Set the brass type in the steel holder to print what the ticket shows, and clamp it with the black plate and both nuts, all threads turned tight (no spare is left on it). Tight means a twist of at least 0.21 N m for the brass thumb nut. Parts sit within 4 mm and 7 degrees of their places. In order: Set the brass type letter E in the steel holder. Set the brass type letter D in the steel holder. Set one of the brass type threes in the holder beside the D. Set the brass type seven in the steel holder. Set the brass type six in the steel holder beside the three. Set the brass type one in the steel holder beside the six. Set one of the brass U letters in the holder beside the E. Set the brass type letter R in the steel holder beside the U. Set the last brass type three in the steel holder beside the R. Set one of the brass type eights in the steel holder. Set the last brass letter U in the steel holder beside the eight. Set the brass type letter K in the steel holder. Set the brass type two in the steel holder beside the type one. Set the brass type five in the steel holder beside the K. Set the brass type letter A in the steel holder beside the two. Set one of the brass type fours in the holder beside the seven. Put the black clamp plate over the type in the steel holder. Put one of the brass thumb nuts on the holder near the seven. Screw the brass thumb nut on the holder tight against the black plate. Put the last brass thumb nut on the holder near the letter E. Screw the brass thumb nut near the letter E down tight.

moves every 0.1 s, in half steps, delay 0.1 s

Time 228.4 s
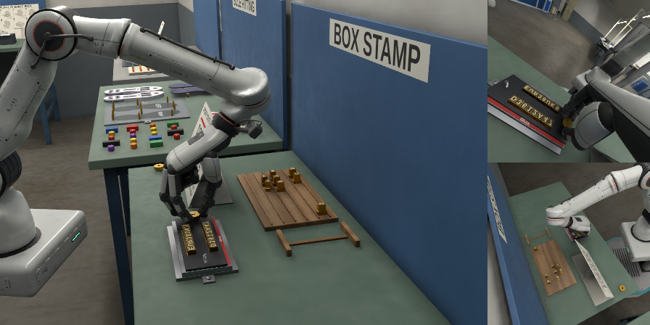C520 R465629516497600498400497492016t513546675i535579677m508587678r485561579l469559572e403532525

R496496504504550500500
R496496506504530498500t520529490
hold
Rt523529490m499479490
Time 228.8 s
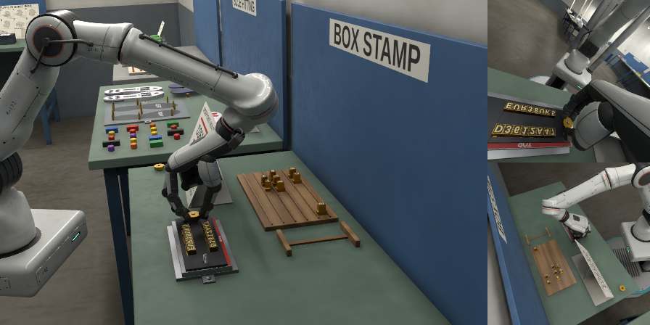C520 R465629516497600500402497522016t513546675i535579677m508587678r485561579l469559572e403533522

hold
Rt515523493i497491496m500485493
Rt505508498i499497499m501495498
Rt499500500i500501500m500501500
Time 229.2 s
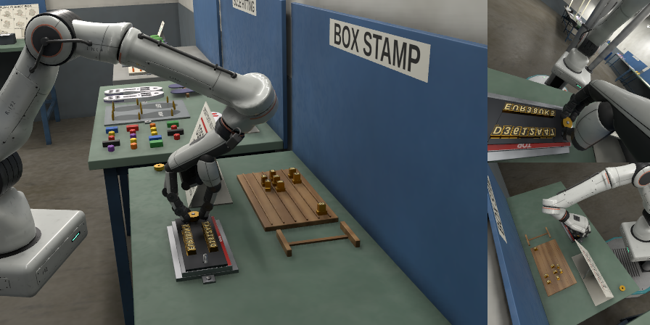C520 R465629516497600500402497522016t515546675i535580677m508587678r485561579l469559572e403533522

Rt499499500m500502500
R498498504t500498500i500502500m500502500
Rt501498500i499502500m500502500
Rt502495500i500507500m500504500r500499502l500499502
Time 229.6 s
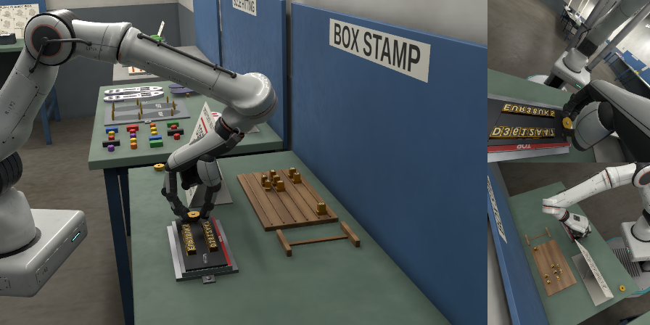C520 R465629517497600500403497523021t513543675i536582678m508589678r485561579l469559572e403533522

Rt505496501i500510500m500503500r501496504
Rt506498501i499510500m501501500r500497508l501497507
Rt505501501i498506501m501500500r500499506l501499504
R498498500t504502501i498501501r500500504l501498508
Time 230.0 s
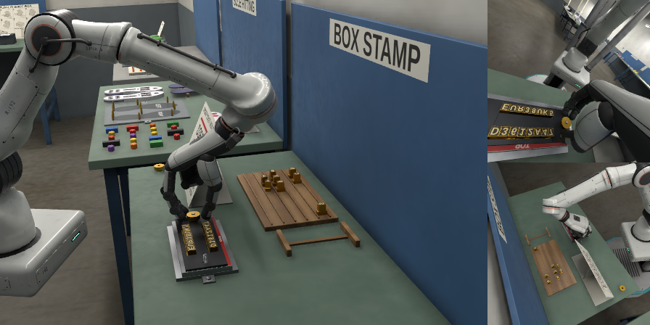C520 R465629517497600501403497523032t517539676i535592678m508592678r486557584l469558575e403533522

R498490500t503502500i499498500r500500503l501499506
R496478502500498500500r500500503
R490466510500492500500r500500503
R479462525500484500500r500500503l501500501
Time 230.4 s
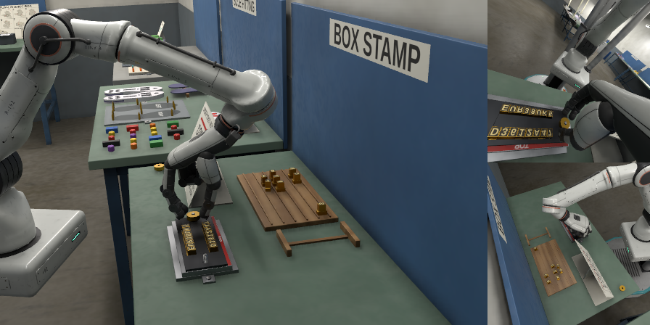C520 R464626518497600501402497522029t522541677i534592678m509592678r486557590l470556584e401531523

R460470555500468500500t500499500r500500503
R443480580500452500500t500497500i500503500m500503500
R435486600500442500500t499494500i500505500m500505500
R435490608500438500500i500505500r500500501
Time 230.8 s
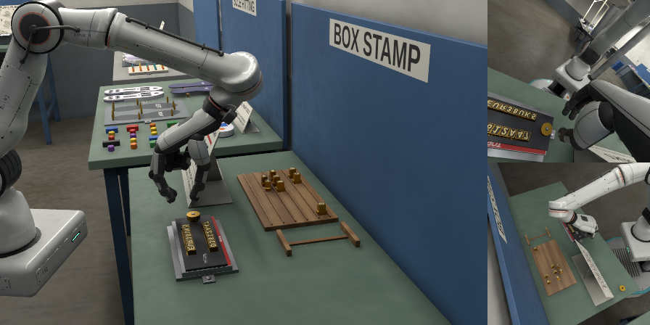C520 R455620531498600500400498494032t522540677i534593678m509594678r486557593l470556584e389525531

R440494614500440500500t500497500
R446496618500444502500
R456498621500448502500
R462500623500448502500
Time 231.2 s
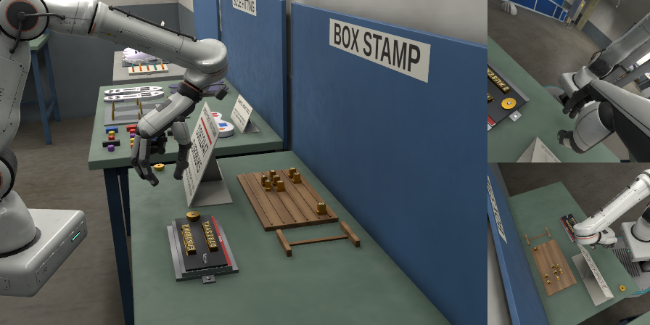C520 R443619556499600499413498452040t521536676i534597678m509597678r486557594l470556584e380522541

R466504623502448500500
R470506623502450500500
R472506623502448500500
R470510621502446502500
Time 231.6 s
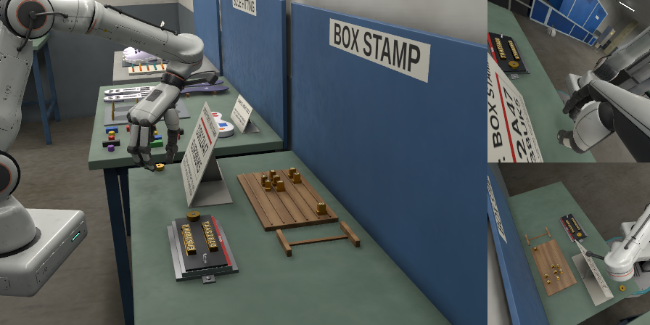C520 R436620583499600497438497422040t521536676i534597678m509597678r486557594l470556584e379524553

R468516619502444502500
R471518607502448500500
R477514581504458500500
R484508552504474500500
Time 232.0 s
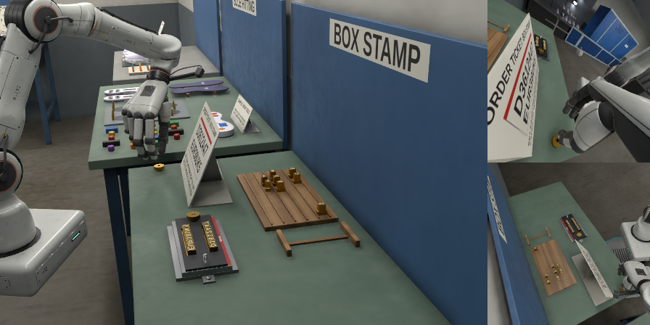C520 R430623605499600496470496405040t521536676i534597678m509597678r486557594l470556584e377528563

R493504524504488500500
hold
hold
hold
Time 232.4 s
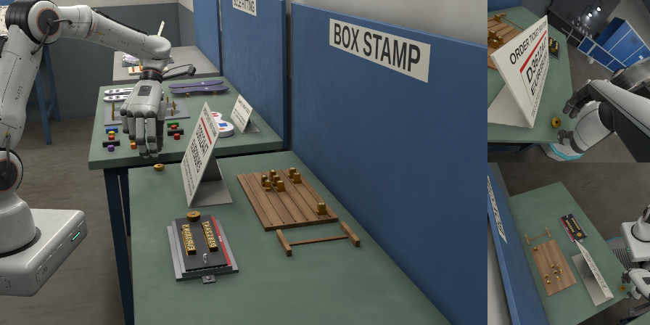C520 R428624613500600497482497402040t521536676i534597678m509597678r486557594l470556584e376529566

hold
R504506494t500502500i500499500m500499500
R510516488t500506499i500498500m500497499r500500498l500500499
R512526486t500502500i500499500m500499500r499500500l500500501
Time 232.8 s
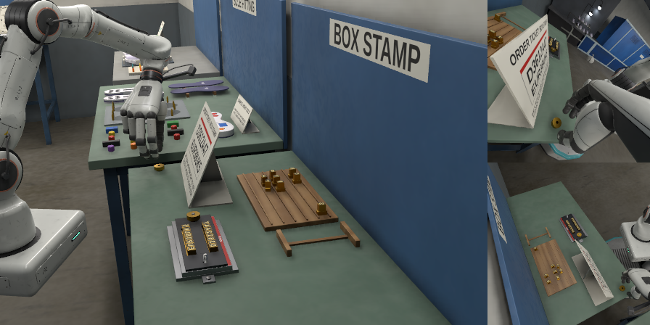C520 R429625612500600497482497402039t521537676i534597678m509597678r486557594l470556584e377529566

R512532488t500504499i500498499m500497499r500500499l500500499
R508530492t500498500i500499500m500500501r500500501l500500501
R502526494
R498518496t500498501
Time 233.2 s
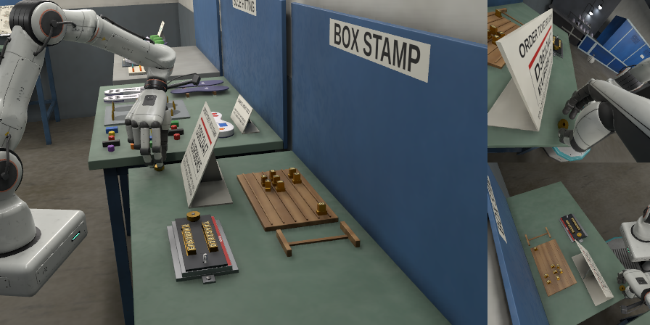C520 R431632610499600497482497402034t521539676i534595678m509595678r486557593l470556584e378530567

R498512498t500501501i500499501m500497500
Rt500503500i500496500m500494499
Rt500505500i500495500m500494499
Rt500505500i500494500m500494500
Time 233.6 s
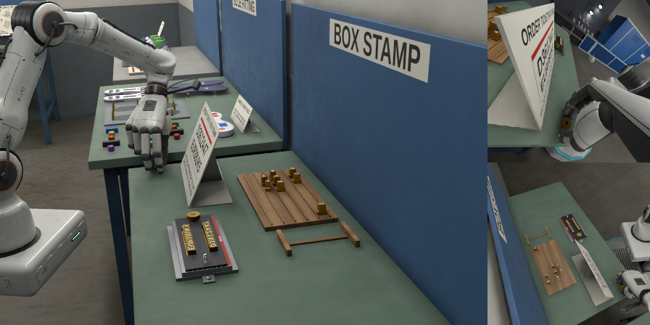C520 R431634610500600498482498402031t521539677i534592678m509591678r486557594l469556585e378530567

Ri500495500m500495500
Rt500504500i500494500m500495500
Rt500500499i500494500m500501500
Ri500494500
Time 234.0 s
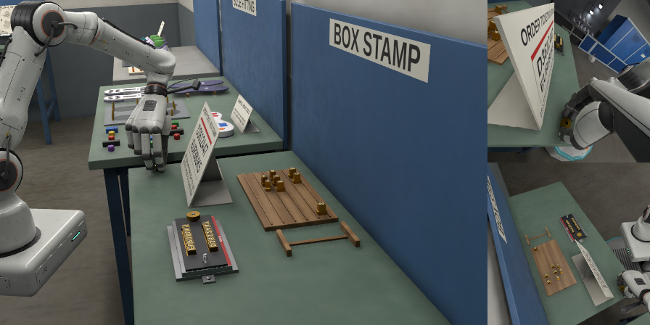C520 R431634610500600498482498402023t521542677i534586678m509587679r486557594l469556585e378530567

Ri500494500
Rt500504500i500498499m500497499
Rt501508499i499498499m500495499r500500498l501500498
Rt501511498i499498498m500494498r500500496l501501496
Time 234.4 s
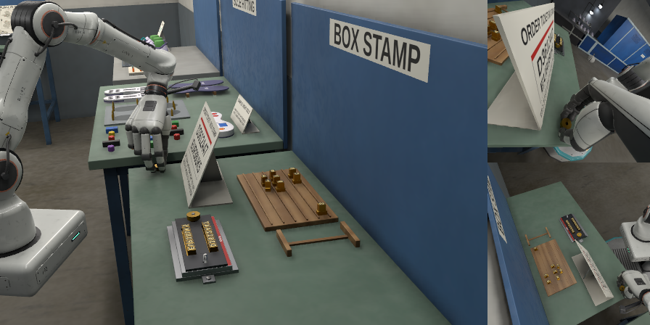C520 R431634610500600498482498402022t521541677i534582679m509587678r486557594l469556585e378530567

R500498498t501511497i499496498r500500496
R500490498r500500496l501501496
R500476498r500500496l501501497
R500456496r500501496l501501497
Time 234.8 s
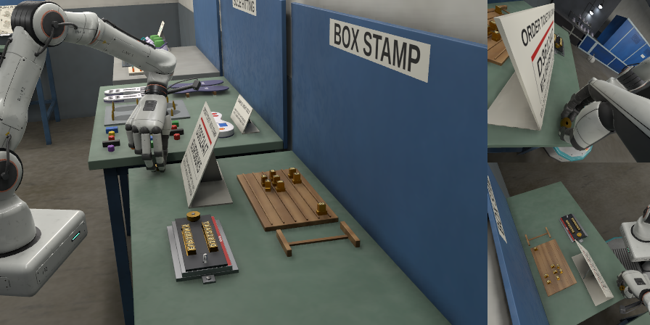C520 R431633610500600497482497402020t522543676i534583678m509587678r486557589l470557580e378530567

R502444488500498500500r500501496l500501497
R511452462500490500500
R520470431500484500500m499495498r500501496l500501497
R529486401500478500500
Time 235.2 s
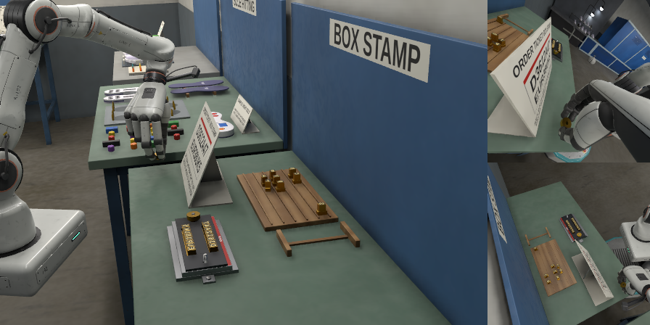C520 R433623605500600498487498401020t522543676i534583678m509587678r486558584l470558576e375525559

R536492379500474500500r499501496l500501497
R538496371498472500500
R538496373498472498500r499502498l500501498
R538496371498470498500
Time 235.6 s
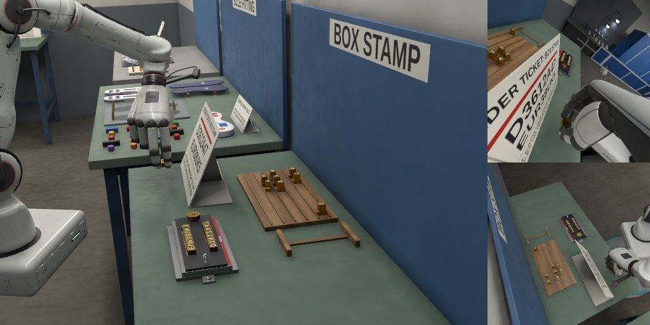C520 R441622579499600499507499400020t522544676i534583678m508587678r486559580l469559573e366518542

R538494369496470498500
R540496369496472498500
R538496373496472498500
R538496369496472498500
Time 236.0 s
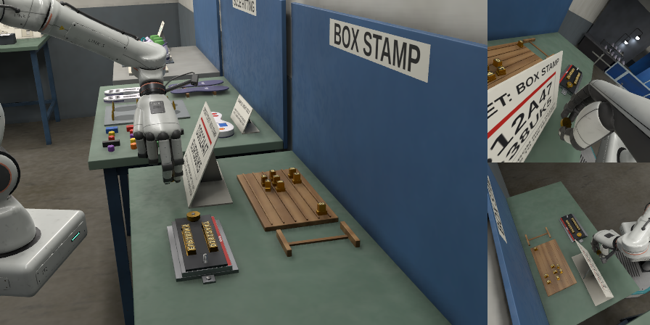C520 R450622551500600499529499404020t522544676i534583678m508587678r485560580l469560572e355516530

R538494373496472496500
R540496371496472496500
R538496371498472496500
R538496371498472496500
